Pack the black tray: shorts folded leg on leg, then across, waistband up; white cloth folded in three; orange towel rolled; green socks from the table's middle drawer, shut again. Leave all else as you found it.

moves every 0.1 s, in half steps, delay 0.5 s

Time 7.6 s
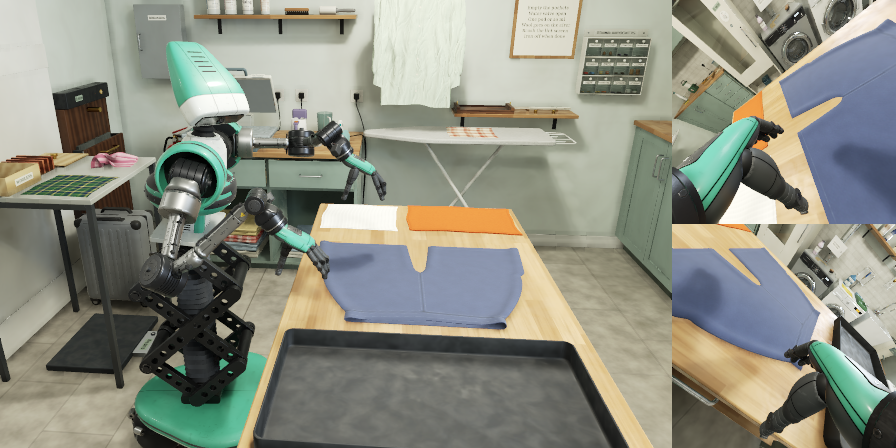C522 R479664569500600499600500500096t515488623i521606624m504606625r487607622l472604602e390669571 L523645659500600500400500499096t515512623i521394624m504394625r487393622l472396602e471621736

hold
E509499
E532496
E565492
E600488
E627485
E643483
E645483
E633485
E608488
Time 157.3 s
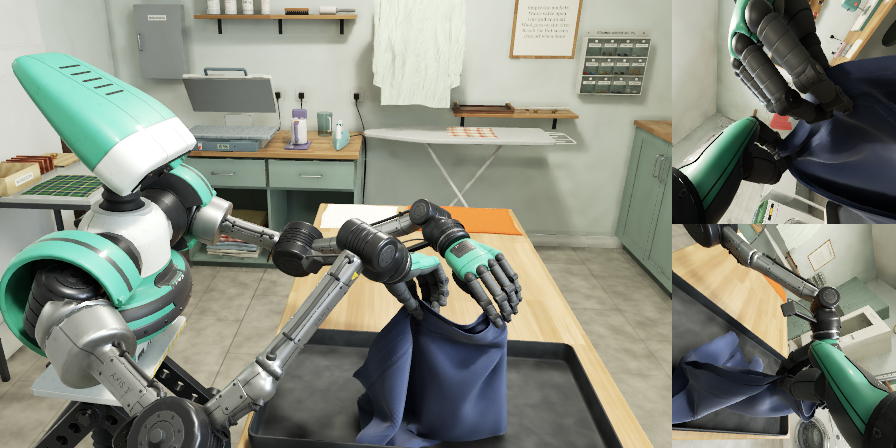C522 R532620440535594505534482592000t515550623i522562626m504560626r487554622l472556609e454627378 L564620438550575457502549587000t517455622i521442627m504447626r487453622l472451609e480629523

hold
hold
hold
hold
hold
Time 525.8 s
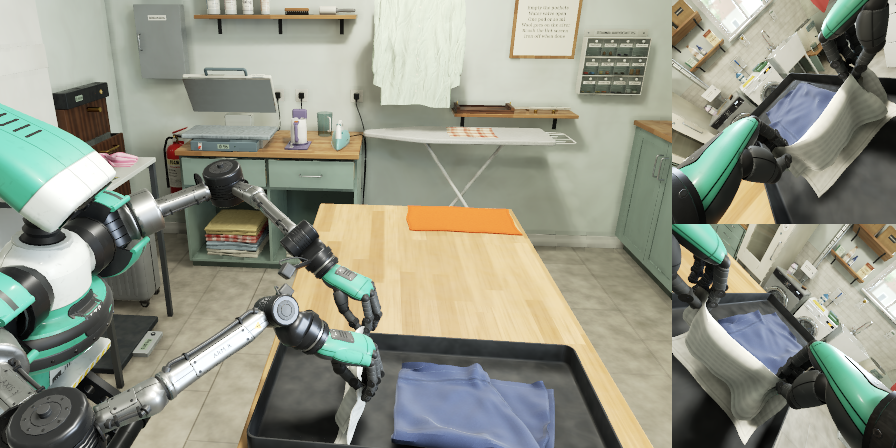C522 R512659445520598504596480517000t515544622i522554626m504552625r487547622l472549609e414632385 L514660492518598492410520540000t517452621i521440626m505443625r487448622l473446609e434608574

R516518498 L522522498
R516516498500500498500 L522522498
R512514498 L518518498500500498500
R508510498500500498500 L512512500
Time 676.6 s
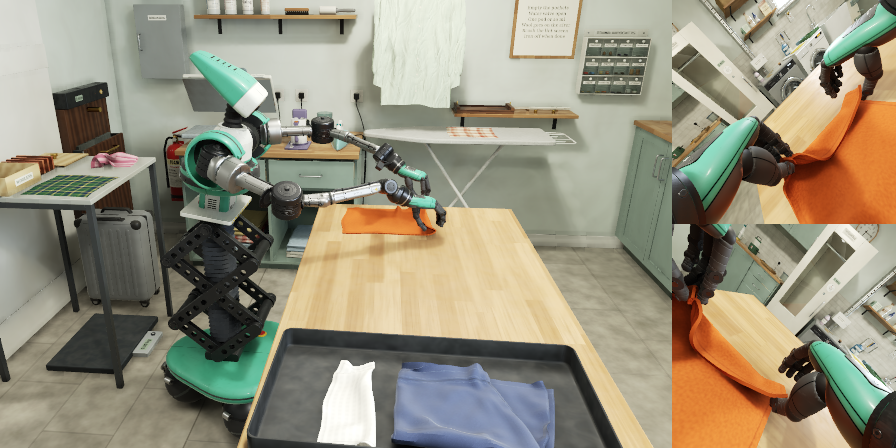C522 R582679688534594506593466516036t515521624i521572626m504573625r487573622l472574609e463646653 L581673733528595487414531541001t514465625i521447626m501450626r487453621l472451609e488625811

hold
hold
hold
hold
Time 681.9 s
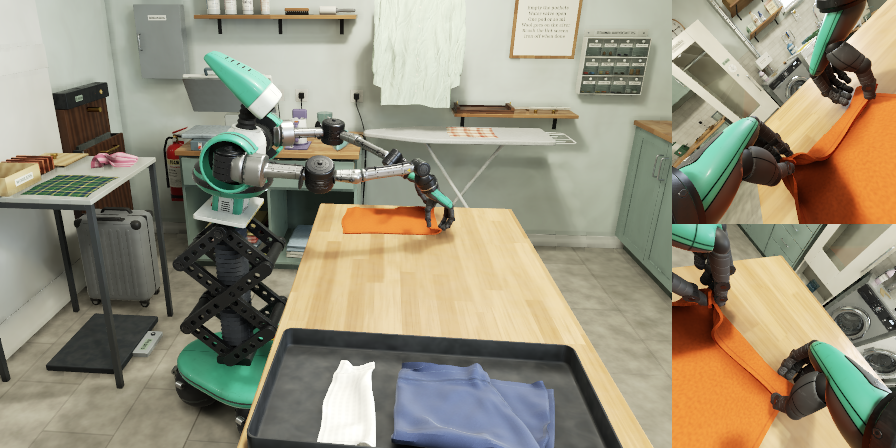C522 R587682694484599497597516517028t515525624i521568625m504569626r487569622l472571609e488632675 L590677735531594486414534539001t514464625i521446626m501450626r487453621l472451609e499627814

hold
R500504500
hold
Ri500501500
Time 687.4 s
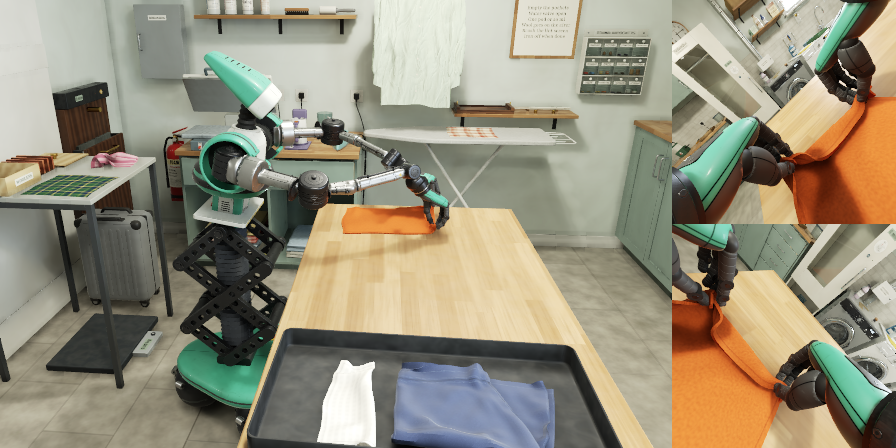C522 R586681693501600500599499517001t517540623i520557625m504555625r487551621l472553609e483639657 L590676735532594485415535538001t514464625i521446626m501450626r487453621l472451609e498627815

L500498500
hold
hold
R496496500500500494500 L496496502500500498500
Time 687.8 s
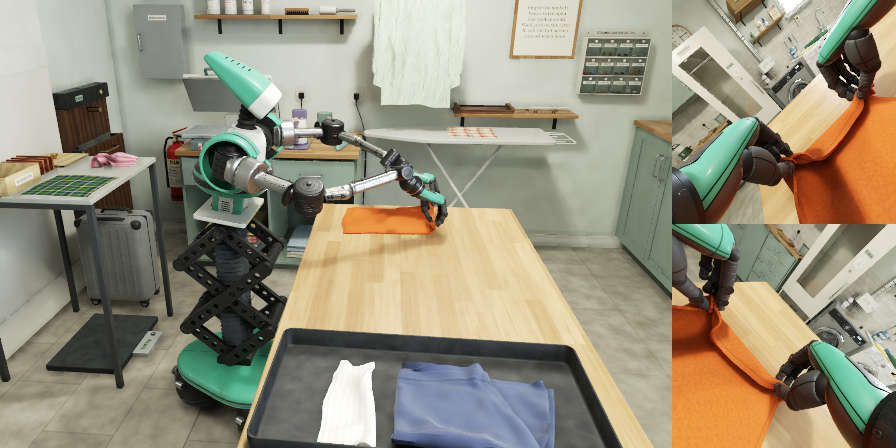C522 R585679693512599502598487517001t517540623i520557625m504555625r487551621l472553609e480642650 L589676735534593485415537538001t514464625i521446626m501449626r487453621l472451609e498628816

R494494500502500490500 L494496502498500496500
R490494498502500486500 L490496504498500494500
R486494498504500484500 L488496504498500492500
R484496498504500482500 L486496504496500492500
R484496498503500480500 L486498504496498492500
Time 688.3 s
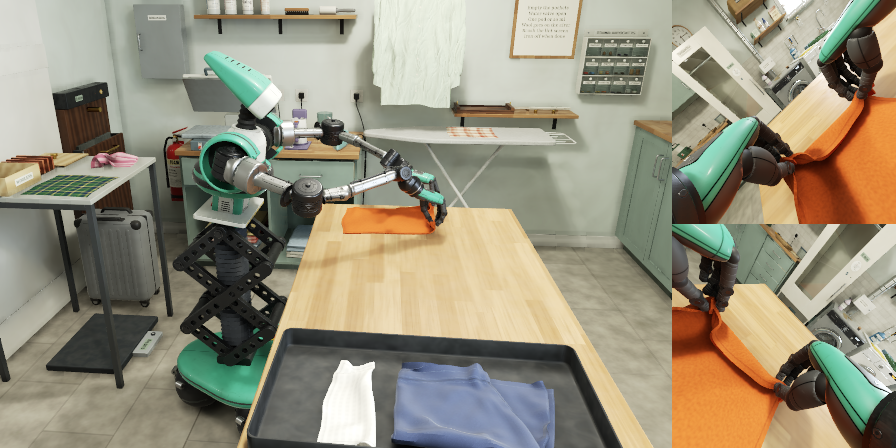C522 R585678693513599502598486517001t517540623i520557625m504555625r487551621l472553609e479642649 L590676735534593485415537538001t514464625i521446626m501449626r487453621l472451609e498628816

R484498500503500480500 L486500502496500492500
R484498500504498482500 L486500502496500492500
R484502500504500482500 L484502504496500492500
R484502500504500482500 L484502504496500490500
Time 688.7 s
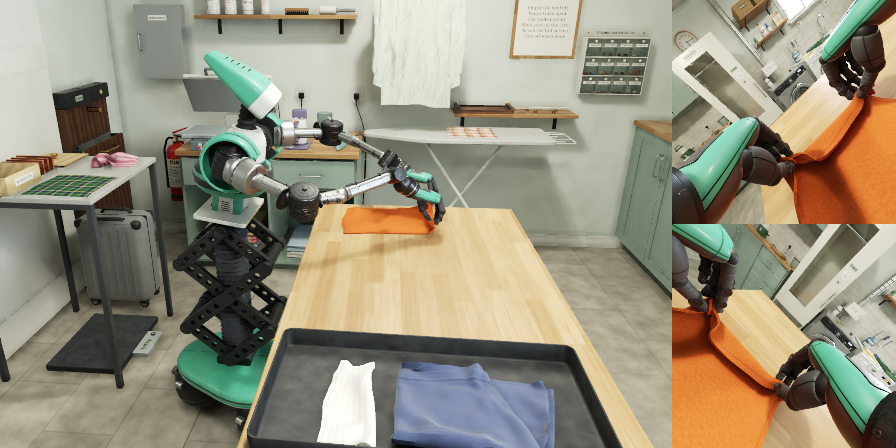C522 R583677693524597504596476516001t517540623i520557625m504555625r487551621l472553609e475646643 L588675736538591483417542538001t514464625i521446626m501449626r487453621l472451609e496630819

R482506500504500482500e473518479 L484506504496500490500
R482504498504500482500 L484504502496500490500
R480506501504500482500 L482508504496500490500
R480508501504500484500 L482510502496500488500
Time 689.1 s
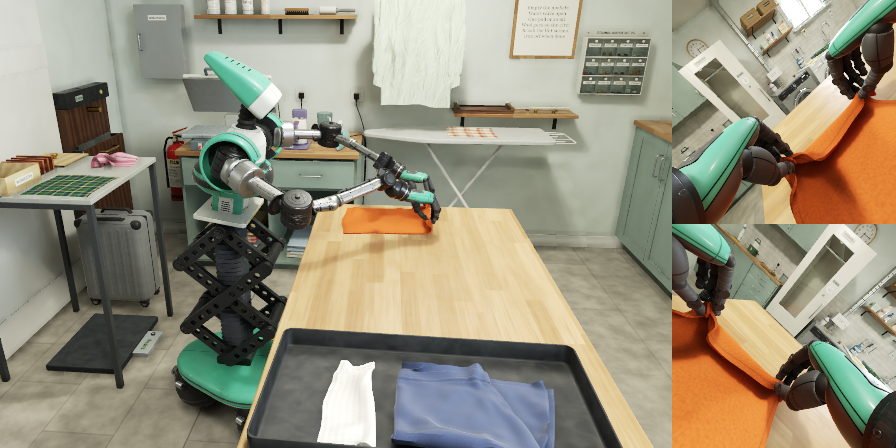C522 R580676693537593506591463516001t517541623i520557625m504555626r487551621l472553609e470650638 L585675736543588480420547536001t514464625i521446626m501449627r487453621l472451609e494633823

R484506502502498486500 L486510502496500490500
R488504500502500490500 L490506502
R494502500 L494502502498500498500e498500504
R498502500500500498500
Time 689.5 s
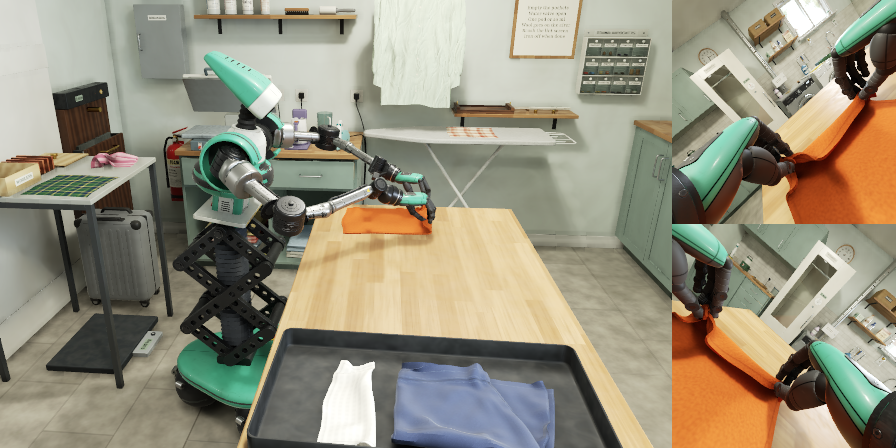C522 R577677693549587508586451515001t517541623i520557626m504556626r487551621l472553609e464654634 L582676737549585478423553535001t514464625i521446627m501449627r487453621l472451609e492637826

hold
hold
hold
R498502500 L500502500500500498500
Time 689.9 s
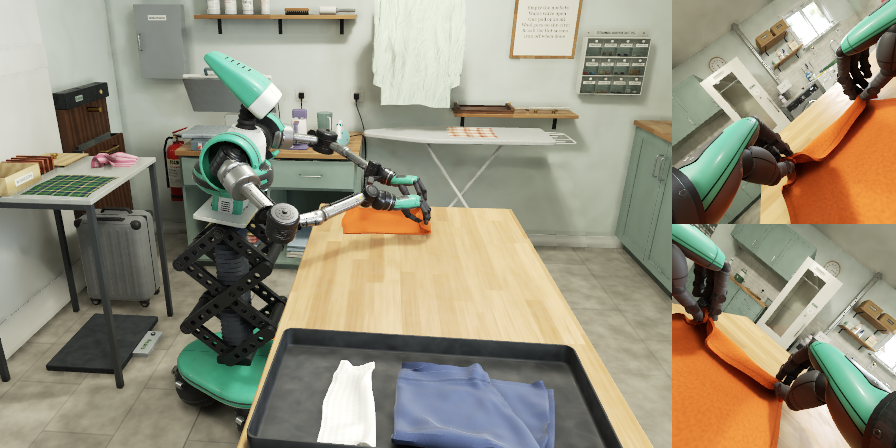C522 R575678693556582510581443514001t517541623i520557626m504556626r487551621l472553609e461658633 L580677737553581476426558534001t514463625i521446627m501449627r487453621l472451609e490640828

R498506500500500498500 L498506500
R496510500502500494500 L496512502498500496500
R494512500502500492500 L494512502
R490510500502500494500 L492512502498500494500
R490506500502500494500 L490508502498498494500
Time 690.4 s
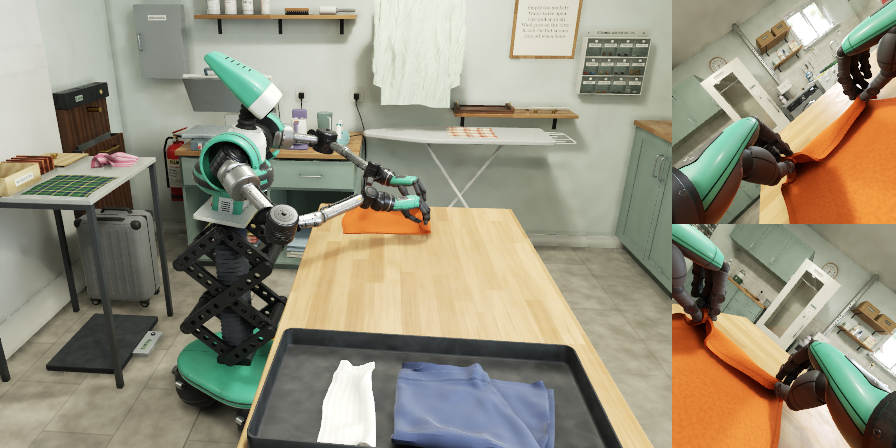C522 R575678693557582510581443514001t517541623i520557626m504556626r487551621l472553609e461658633 L579677737553581476426559533001t514463625i521446627m501449627r487453621l472451609e490640828

R488504502502500494500 L488506502498498494500
R488504502500500494500 L488504502498500494500
R486502500500500494500 L486504504498500494500
R484504500500500494500 L484504502496500494500
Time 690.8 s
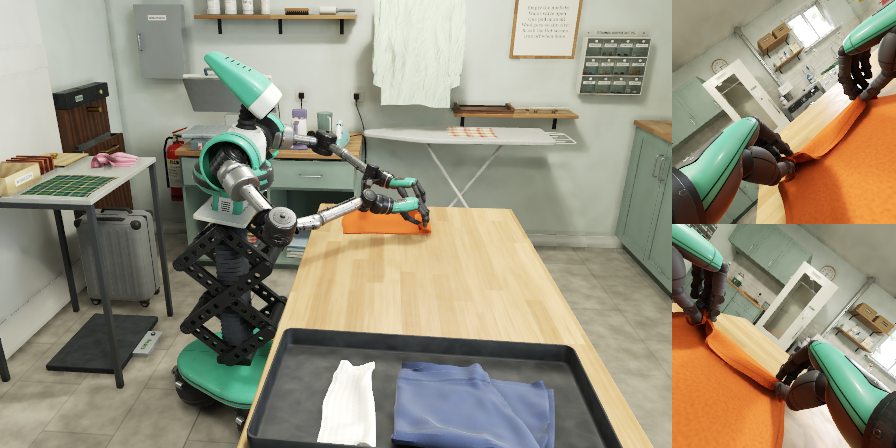C522 R574680694560580510578439514001t517541623i520557626m504556626r487551621l472553609e458661633 L579680737555580475427560533001t514463625i521446627m501449627r487453621l472451609e489643829

R484502500502500494500 L484502502496500494500
R484502500502500494500 L484504502498500494500
R484502500502500494500 L484502502498500494500
R484504502500500494500t500513495 L484504502498500496500
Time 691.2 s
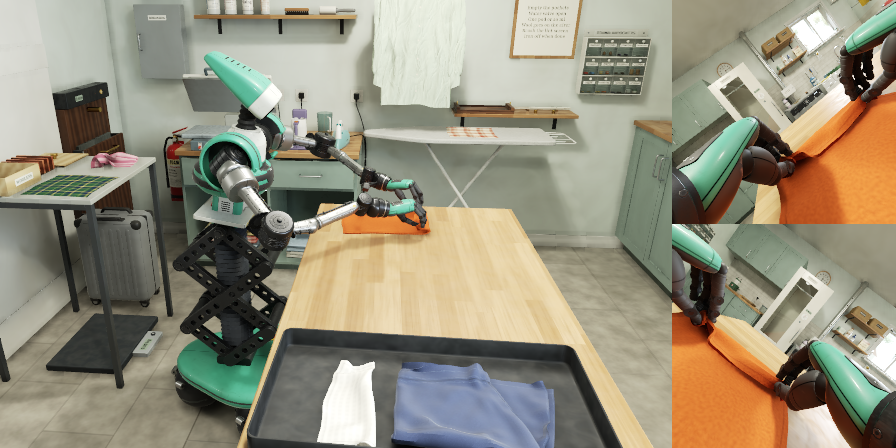C522 R572681694563577511576436513001t517541623i520557626m504556626r487551621l472553609e456664633 L577681738558577474430564532001t514463625i521445627m501449627r487453621l472451609e487646830

R486504502500500494500 L486504502498500496500
R486502502502500494500e488506498 L486504502498500496500
R488502502 L488504502498500496500
R492502500500500498500 L492504502
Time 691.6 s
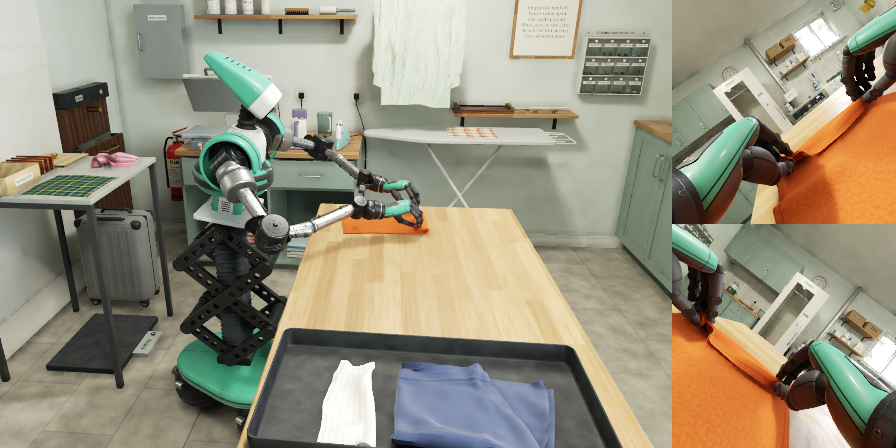C522 R568681694566574512573433513001t517541623i520557626m504556626r487551621l472553609e452667632 L574681738562574472433567530001t514463625i521445627m501449627r487453621l472451609e485649832

L496504500500500498500
hold
hold
hold
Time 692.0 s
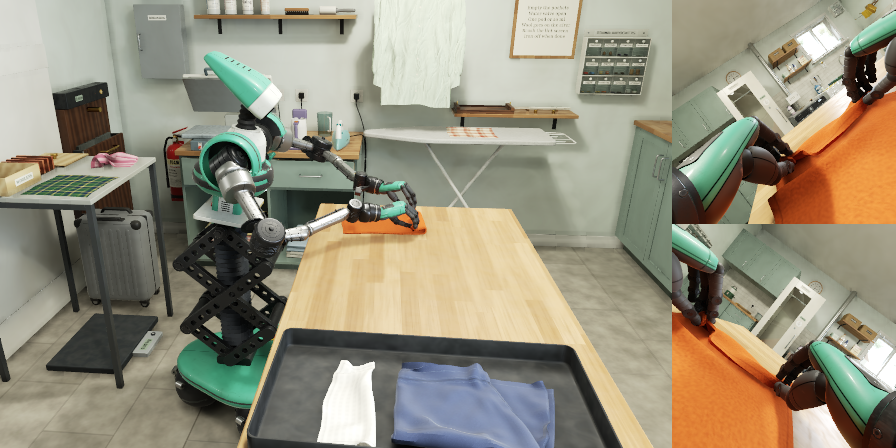C522 R566682695569571512570430512001t517541623i520558626m504556626r487551621l472553609e449668632 L571681739564572471435570529001t514463625i521445627m501448627r487453621l472451609e483650833

R502498500500500502500 L500498502500500504500
R504496500500500506500 L502496502502500508500
R506494498498502508500 L506492500504500510500
R508492498496502510500 L506492500506500512500
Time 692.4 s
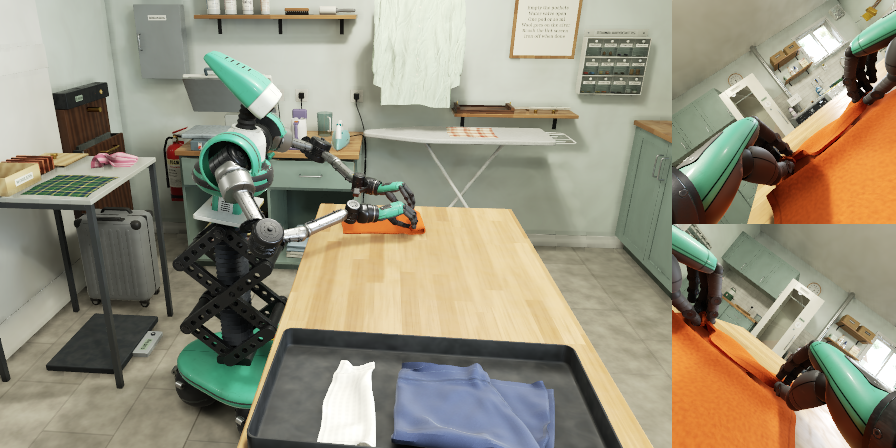C522 R565682695569571512570430513001t517541623i520558626m504556626r487551621l472553609e449668632 L570682739565571471436571529001t514463625i521445627m501448627r487453621l472451609e483651833

R510492498496500512500 L508488502506500514500
R510490498498500514500 L506488502506500514500
R508492498498500512500 L506490500506500510500
R504494500498500508500 L502494500504500506500e510478498
L502496502502498504500e506484498
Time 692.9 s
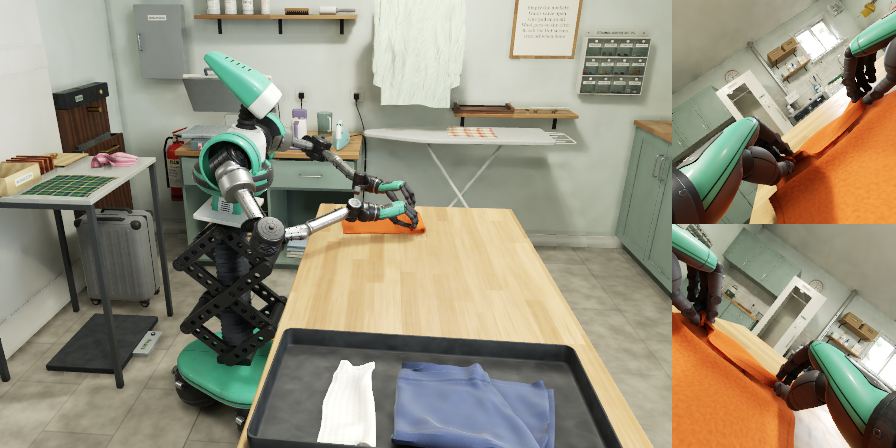C522 R566682695567574511573432513001t517541623i520558626m504556626r487551621l472553609e451666631 L571681739561574472432567531001t514463625i521445627m501448627r487453621l472451609e484648833

hold
hold
L498500500500500500500
hold
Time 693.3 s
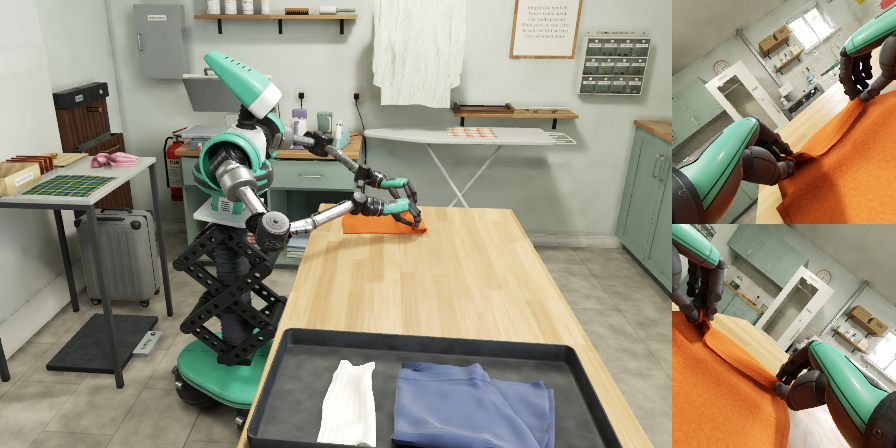C522 R567680694560579510578439514001t517541623i520557626m504556626r487551621l472553609e455662631 L572679739555580475427560533001t514463625i521445627m501449627r487453621l472451609e487643833

Lt504469485i498518492m504509494r500497501l499497501
Lt502489495i499498499m502496498r499488502l497486502
Lt501513499i500484500m502478499r498473501l499474501
Lt500524500i501480499m500475499r499472500l501473499
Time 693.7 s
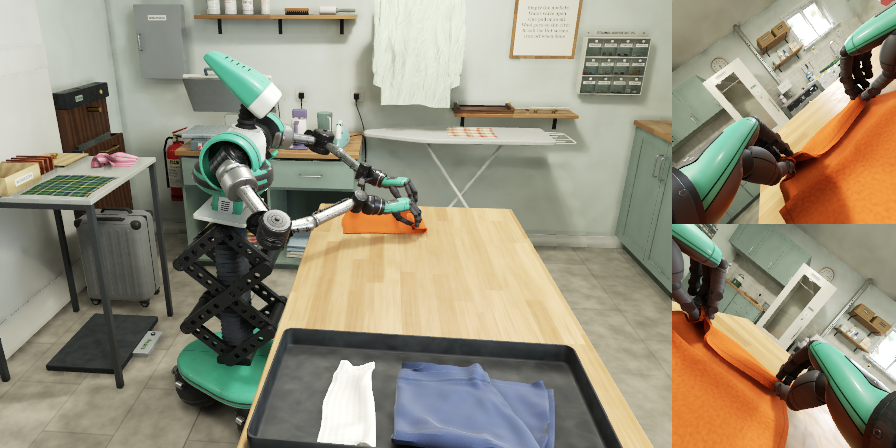C522 R568680694559580510579440514001t517541623i520557626m504556626r487551621l472553609e455661631 L572679739554581476426559533001t514463625i521445627m501449627r487453621l472451609e487642832

Lt500527500i501483498m501478498r501480499
Lt500515500i500488499m501489499r502491499l502491499
Lt500504500m500497500l501496499
Lt500499500i500498500
